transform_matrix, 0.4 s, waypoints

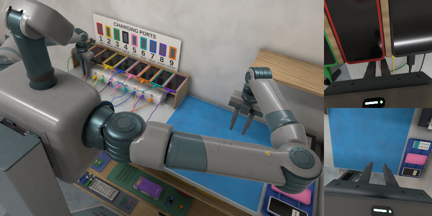R 498 -492 1098, 0 0 -100, -1 -100 0, 39. L 676 483 884, -1 0 -100, 0 -100 0, 15. Base. Camera -280 -501 1839, 66 31 -68, 47 -88 6
right matrix: 1.000 -0.010 0.004 0.498 -0.010 -1.000 0.001 -0.492 0.004 -0.001 -1.000 1.098; gripper: 0.039
left matrix: 1.000 -0.001 -0.012 0.676 -0.001 -1.000 -0.002 0.483 -0.012 0.002 -1.000 0.884; gripper: 0.015
base: 0.000 0.000 0.000

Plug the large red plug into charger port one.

right matrix: 1.000 -0.010 0.003 0.499 -0.010 -1.000 0.002 -0.492 0.003 -0.002 -1.000 1.098
left matrix: 1.000 -0.001 0.003 0.685 -0.001 -1.000 -0.001 0.483 0.003 0.001 -1.000 0.884; gripper: 0.008
